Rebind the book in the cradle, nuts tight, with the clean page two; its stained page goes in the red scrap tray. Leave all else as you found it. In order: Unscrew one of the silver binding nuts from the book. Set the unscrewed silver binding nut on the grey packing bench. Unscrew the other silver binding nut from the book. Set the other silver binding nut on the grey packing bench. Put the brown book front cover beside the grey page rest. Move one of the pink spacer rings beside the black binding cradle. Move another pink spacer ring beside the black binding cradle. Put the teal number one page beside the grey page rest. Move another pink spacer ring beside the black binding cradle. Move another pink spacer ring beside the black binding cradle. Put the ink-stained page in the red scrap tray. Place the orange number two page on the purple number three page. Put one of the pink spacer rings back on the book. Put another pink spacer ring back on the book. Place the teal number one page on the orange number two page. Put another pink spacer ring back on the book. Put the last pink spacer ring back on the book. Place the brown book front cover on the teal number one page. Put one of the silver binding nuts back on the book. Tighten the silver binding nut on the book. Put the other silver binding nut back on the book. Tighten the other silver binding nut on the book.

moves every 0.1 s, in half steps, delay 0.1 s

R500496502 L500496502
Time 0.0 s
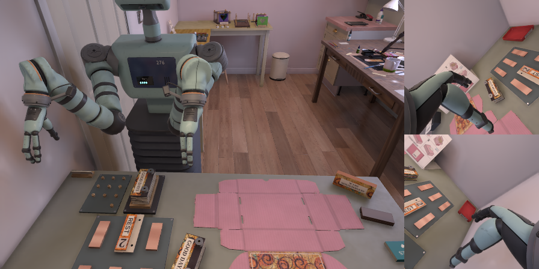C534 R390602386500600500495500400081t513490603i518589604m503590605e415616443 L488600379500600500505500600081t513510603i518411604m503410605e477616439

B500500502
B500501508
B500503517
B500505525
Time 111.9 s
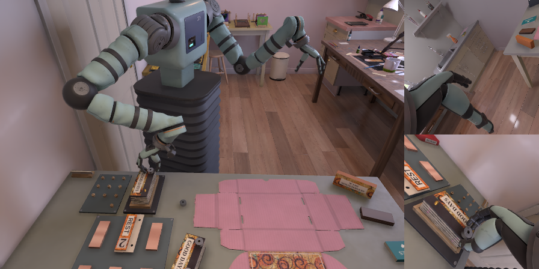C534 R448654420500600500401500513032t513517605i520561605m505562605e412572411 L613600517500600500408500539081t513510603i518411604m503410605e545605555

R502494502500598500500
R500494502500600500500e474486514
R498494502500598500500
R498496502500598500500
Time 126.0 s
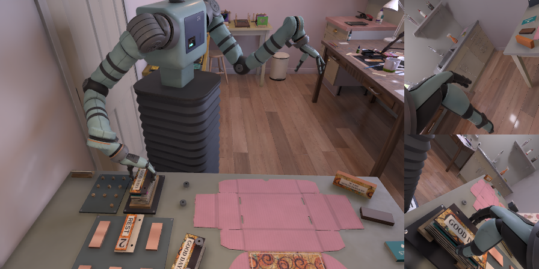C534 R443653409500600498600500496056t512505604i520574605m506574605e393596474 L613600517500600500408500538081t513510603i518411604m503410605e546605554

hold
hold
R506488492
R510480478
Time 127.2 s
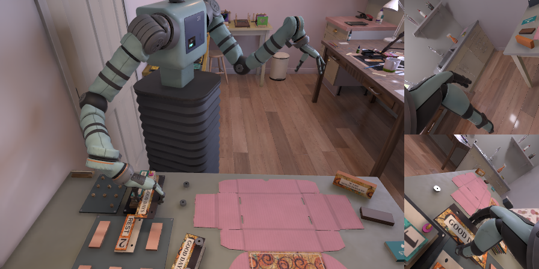C534 R456651377500600499600500496056t512505604i520574605m506574605e406599439 L613600517500600500408500539081t513510603i518411604m503410605e546605554

R525546442
R515568466
R506564488
R502550500498500500500
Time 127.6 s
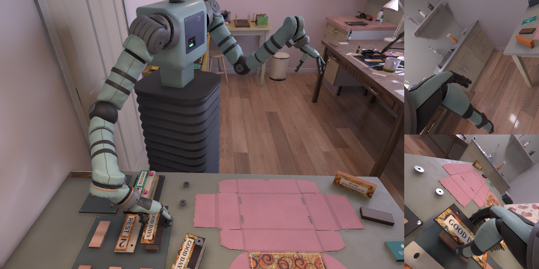C534 R461663365500600499600500496056t512505604i520574605m506574605e418603431 L613600517500600500408500539081t513510603i518411604m503410605e546605555

R500528504
R498510504t500503500m500498500
R498502504t500501500i500499500m500499500
Rt500499500i500501500m500501500
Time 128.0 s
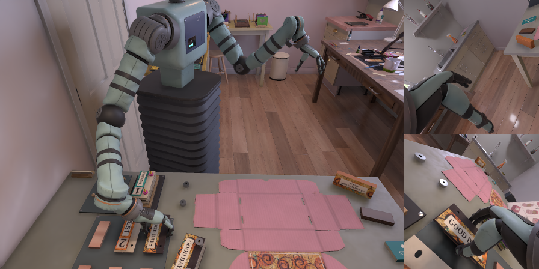C534 R461669365501600498600499496056t512505604i520574605m506574605e420604431 L613600517500600500408500538081t513510603i518411604m503410605e546605555

Rt500499500i500502500
Rt500498500i500503500m500502500
Rt500497500i500503500m500503500
Rt500495500i500504500m500505500
hold
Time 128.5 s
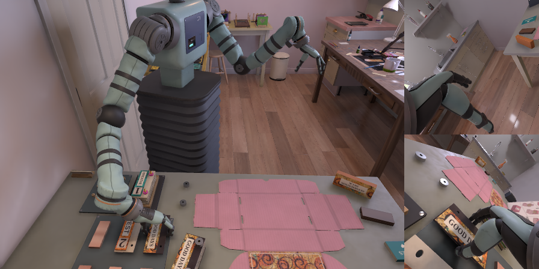C534 R461669365500600498600500496061t512503604i520577606m506576605e420604431 L613600517500600500408500538081t513510603i518411604m503410605e546605554

hold
hold
hold
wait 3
R500484502
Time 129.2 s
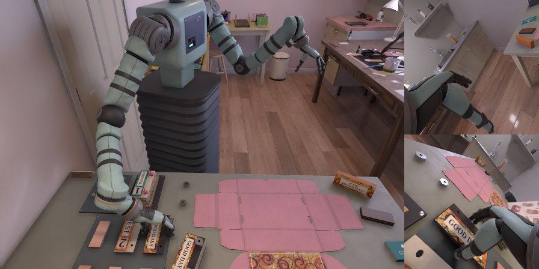C534 R461669365500600498600500496068t512499604i520579606m506580605e420604431 L613600517500600500408500539081t513510603i518411604m503410605e546605554

R500472502
R498464502
R498462502e488494502
R500474502
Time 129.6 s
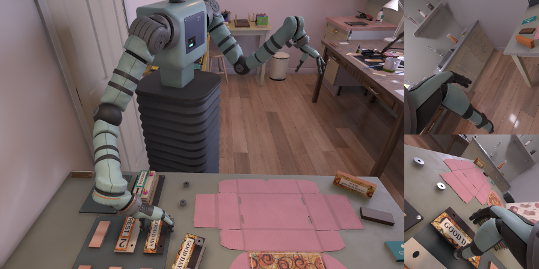C534 R461662365500600498600500496068t512499604i520579606m506580605e417603432 L613600517500600500408500538081t513510603i518411604m503410605e546605554

R500490504
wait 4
R498496502
hold
R498496502
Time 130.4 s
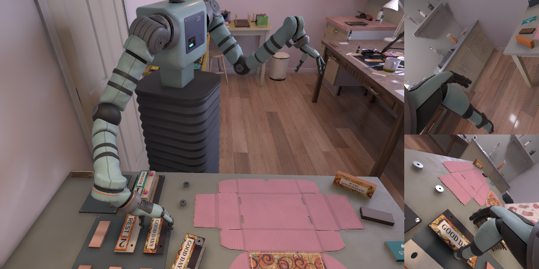C534 R461661365500600498600500496068t512499604i520579606m506580605e417603432 L613600517500600500408500539081t513510603i518411604m503410605e546605554

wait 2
Rt500499500i499501500m500499500
Rt501497500i498503500m499490499
Rt500494500i495506500m498468485
Rt500492499i494508498m499462469
Rt500493499i495506498m501469464
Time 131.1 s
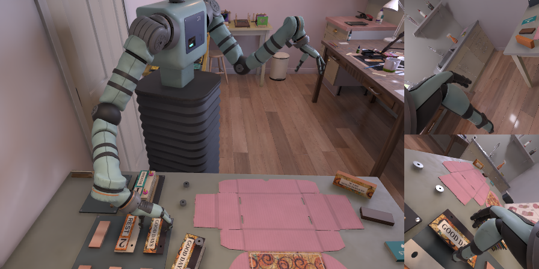C534 R461661365500600498600500496062t512494604i516586605m504550592e416603432 L613600517500600500408500538081t513510603i518411604m503410605e546605554

Rm501486474
hold
Rm500498494
Rm500500496
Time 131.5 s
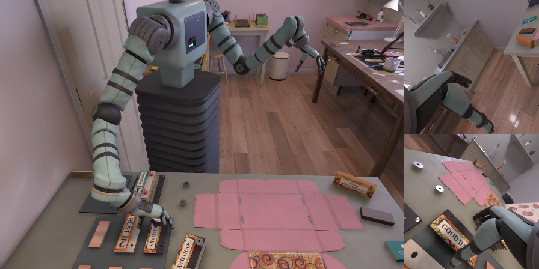C534 R461661365500600498600500496060t513490603i513589604m505536566e416603432 L613600517500600500408500538081t513510603i518411604m503410605e546605554

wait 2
Rm500500499
hold
R498492502502498500500t500508501i499492500
R498478504502492500500t500511498i499484492
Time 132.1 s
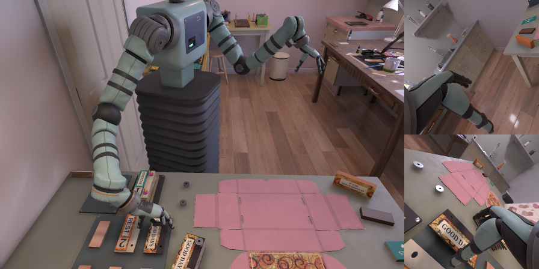C534 R461661365500600499600500497058t513491604i513587604m505537563e416602431 L613600517500600500408500538081t513510603i518411604m503410605e546605554

R496466512502480500500t500514492i500483488
R487456530506460500500t500512487i501488488
R479458546510440502500t500510488i501490493
R475472558510424504500t501511493i501490498
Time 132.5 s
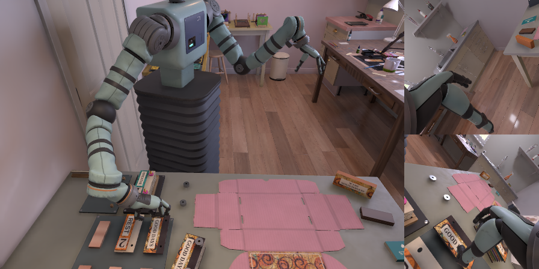C534 R458653371499600503597500525032t513508593i513567592m505537562e413597428 L613600517500600500408500539081t513510603i518411604m503410605e546605554

R473486562512414504500t501510497i501495500
R473494562512410508500t501509499i501495500
R475496562510410510500t500503499i500497500
R475496564510412510500t500501500i500497500
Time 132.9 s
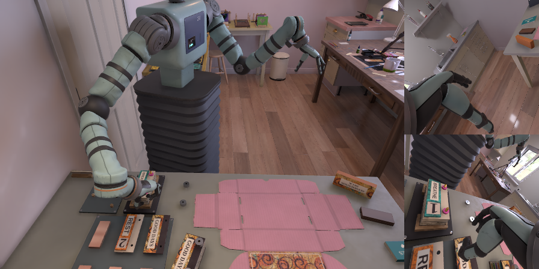C534 R453652384490599507561501579018t514518590i514560591m505537562e412591422 L613600517500600500408500538081t513510603i518411604m503410605e546605554

R473500566508414512500e498488492
R473510566504424510500t500502500
R477518556504442508500i500497499
R485524532502468506500t500501500i500499500
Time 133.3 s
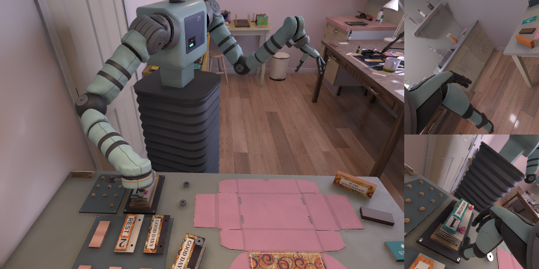C534 R447654397480598502510500599016t514519590i514558591m505537562e410590423 L613600517500600500408500538081t513510603i518411604m503410605e546605555

R496524510502488502500t500502499i500497499
Rt500501500i500501500
hold
hold
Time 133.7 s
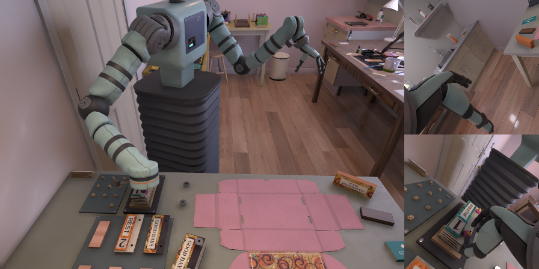C534 R447658398479598502505499600014t514521590i514558591m505536562e412592423 L613600517500600500408500539081t513510603i518411604m503410605e546605554

R500496504498500500500
hold
hold
R498506502
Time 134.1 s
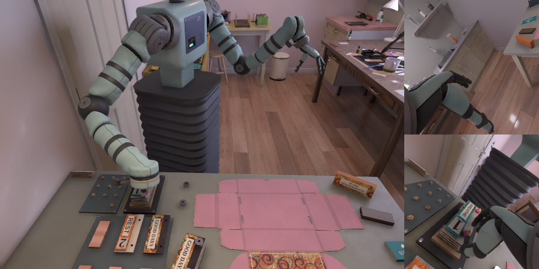C534 R447658398479598501505500600014t514521590i514558591m505536562e412592423 L613600517500600500408500538081t513510603i518411604m503410605e546605554

R498514502
R500512502
R498508502
hold
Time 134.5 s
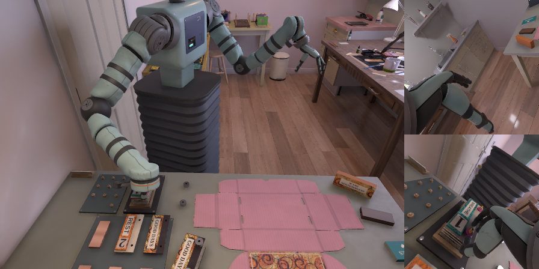C534 R447661398479598501505500600014t514521590i514558591m505536562e413594424 L613600517500600500408500538081t513510603i518411604m503410605e546605554

R500500504
Rt501503500i500498500
Rt501505500i501496500
hold
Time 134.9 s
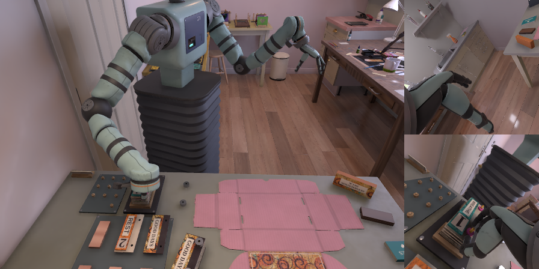C534 R447661398479598501505500600012t514522590i514557591m505536562e413594424 L613600517500600500408500538081t513510603i518411604m503410605e546605554

Ri500496500
Ri500496500
Rt500501500i500496500
Rt500502500i500496500
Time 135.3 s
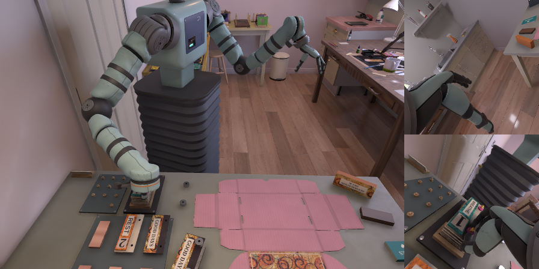C534 R447661398479598501505500600006t515525590i515552591m505536562e413594424 L613600517500600500408500539081t513510603i518411604m503410605e546605554

Rt500501500i500499500
Rt500500499i500499499
Rt500502498i501497498m500500497
Rt500502499
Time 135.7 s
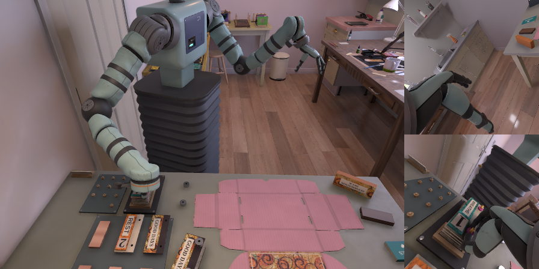C534 R447661398479598501505500600006t515526590i515551591m505536562e413594424 L613600517500600500408500538081t513510603i518411604m503410605e546605554

Rt500503499
Ri500497499m500500497
R498492502
R498488502m500500497
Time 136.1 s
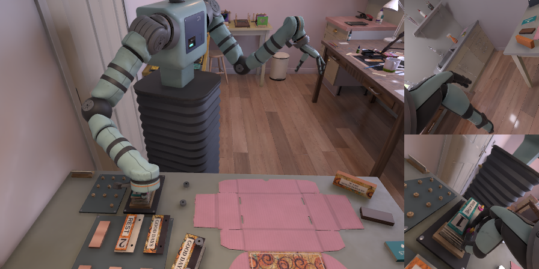C534 R447661398479598501505500600005t515526590i515551591m505537558e413594424 L613600517500600500408500539081t513510603i518411604m503410605e546605554

R500486502t501503499m500500497
R500482502i500498500
R498482502t500502499i500499500m500501499
R498482502t500502500m500500501
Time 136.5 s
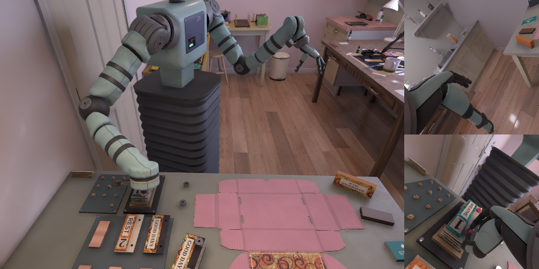C534 R447658398479598501505500600004t515527590i515550591m505537555e412591423 L613600517500600500408500539081t513510603i518411604m503410605e546605554

R500482502i500498500
R500482502
Rm500500501
Rt500503499i500497499
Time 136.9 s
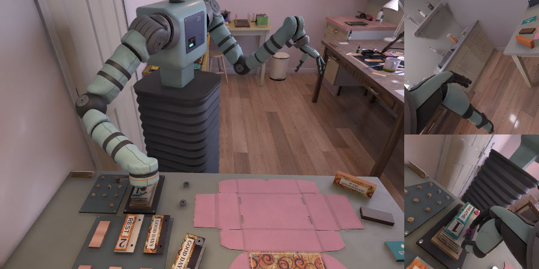C534 R447655398479598501505500600004t515527590i515550592m505537556e410589422 L613600517500600500408500538081t513510603i518411604m503410605e546605554

R498496502
hold
R500494502
R508484502
R520474502e506492488
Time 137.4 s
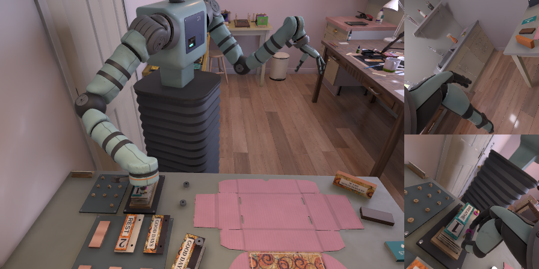C534 R448654398479598501505500600004t515527590i515550592m505537557e410588422 L613600517500600500408500538081t513510603i518411604m503410605e546605554

R550478501e526500480
R580490499e551512471
R592510500e568526473
R586534500e576540487
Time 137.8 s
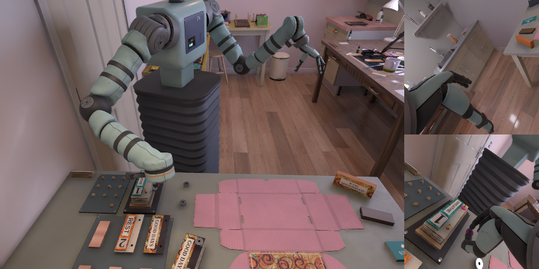C534 R463653397479598501505500600004t515527590i515550592m505537557e420591416 L613600517500600500408500538081t513510603i518411604m503410605e546605554

R556562499i501496498e568552509
R522582502e555560529
R502578506t501504499m500500499
R496558506i501495497
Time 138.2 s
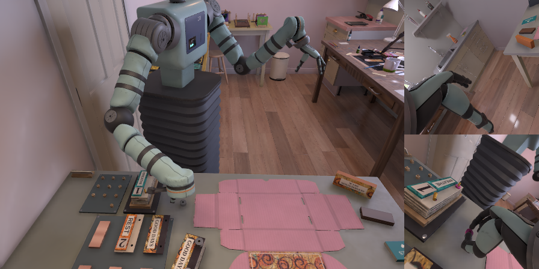C534 R471669397479598502505499600004t515527591i515550592m505537557e433602420 L613600517500600500408500539081t513510603i518411604m503410605e545605554

R496534504m500501498
R498514502i500497498
Rt500502499i500499500m500500501
Rt500500499i500501501
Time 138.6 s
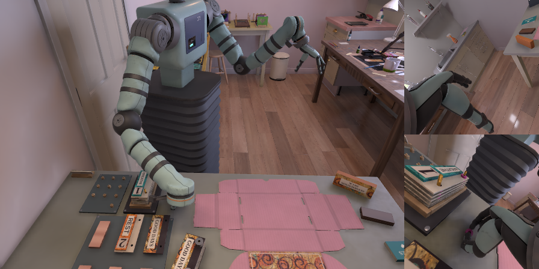C534 R470674397479598501505500600004t515526591i515549591m505537555e436604422 L613600517500600500408500538081t513510603i518411604m503410605e546605554

Rt500499500i500502501
Rt500497500i500503500
Rt499495500i499506500m500500501
Rt499494500i499507500m500500503
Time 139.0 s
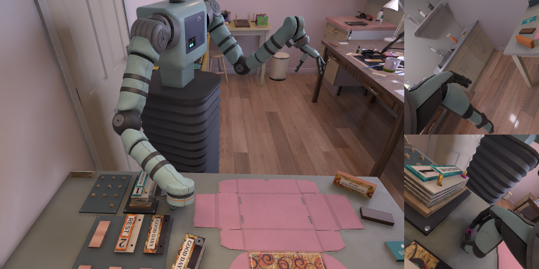C534 R470674397479598501505500600008t515524591i515553592m505537557e436604422 L613600517500600500408500538081t513510603i518411604m503410605e546605554

Rt499496500i499506500m500500504
Rm500500504
Rm500500503
hold
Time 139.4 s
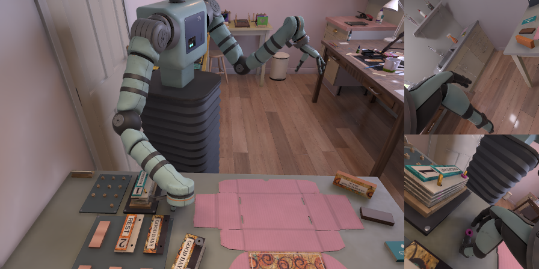C534 R470674397479598501505500600015t514520591i514559592m505537562e436604422 L613600517500600500408500538081t513510603i518411604m503410605e546605554

hold
Rm500500501
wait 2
R500482502
R500466502
R498446502
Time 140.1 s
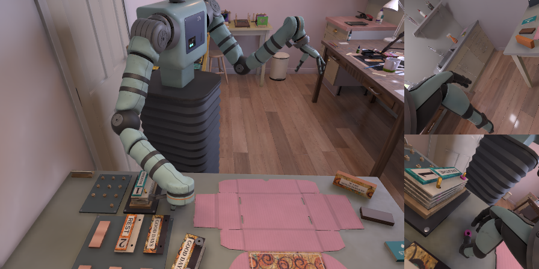C534 R470671397479598501505500600015t514520591i514559592m505537562e434603421 L613600517500600500408500538081t513510603i518411604m503410605e546605554

R496428504
R490420512
R478422526
R457446545e434468511
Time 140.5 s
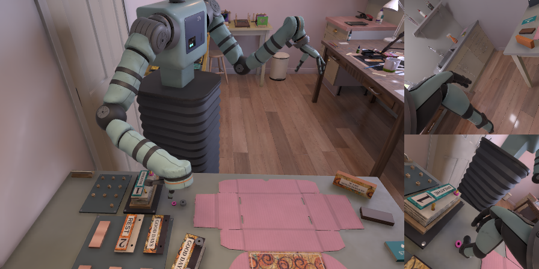C534 R468655399479598500505501600015t514520591i514559592m505537562e423593416 L613600517500600500408500539081t513510603i518411604m503410605e546605554

R439474561e427484535
R433490569e427490547
R433496569e433494553
R441508561
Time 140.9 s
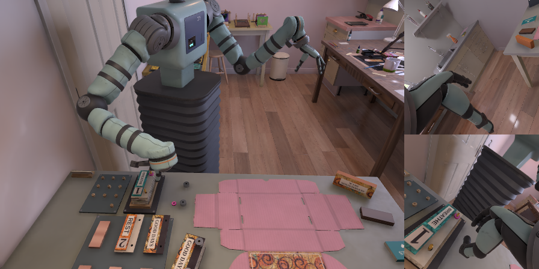C534 R455652413480598500505501600015t514520591i514559592m505537562e407590427 L613600517500600500408500539081t513510603i518411604m503410605e546605554

R453518549
R473524530
R492524512
R498514504
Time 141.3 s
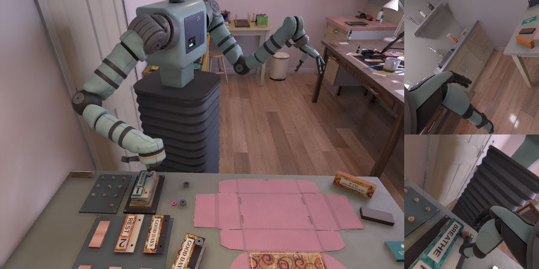C534 R448657420479598501505500600015t514520591i514559592m505537562e403593434 L613600517500600500408500538081t513510603i518411604m503410605e546605554

hold
hold
R500496502
R500498502
R500506502
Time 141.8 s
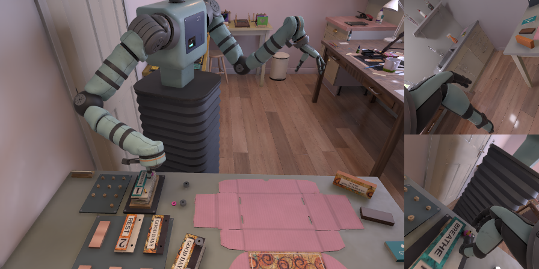C534 R448658420479598501505500600015t514520591i514559592m505537562e403593435 L613600517500600500408500539081t513510603i518411604m503410605e546605554

R502512504
R502510504
R500506502
R498502502
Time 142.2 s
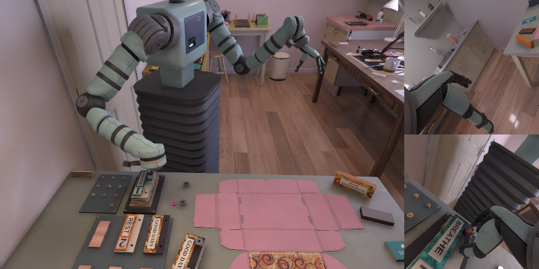C534 R448661420479598501505500600015t514520591i514559592m505537562e404595436 L613600517500600500408500538081t513510603i518411604m503410605e546605554

R498500502
hold
hold
Rt500503500i500497500
Rt500505500i500494500
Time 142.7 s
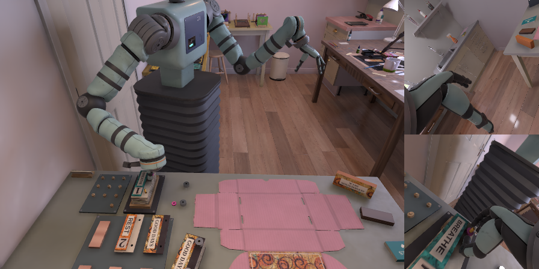C534 R448661420479598501505500600015t514520591i514559592m505537562e404595436 L613600517500600500408500538081t513510603i518411604m503410605e546605554

hold
Ri501494500
Ri501495500
Rt500502500
